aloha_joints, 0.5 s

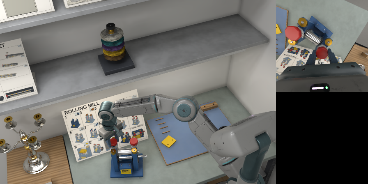R joints -20 53 46 67 -36 74 -140, 527 430 200, 0 0 -100, -40 92 0, 38. Torso joints 579. Base. Camera -442 553 1417, 71 -20 -68, -33 -94 -6
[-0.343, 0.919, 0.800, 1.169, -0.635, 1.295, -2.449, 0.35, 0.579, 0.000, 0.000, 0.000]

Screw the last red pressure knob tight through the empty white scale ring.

[-0.442, 0.856, 0.579, 1.169, -0.453, 1.240, -1.478, 0.26, 0.579, 0.000, 0.000, 0.000]
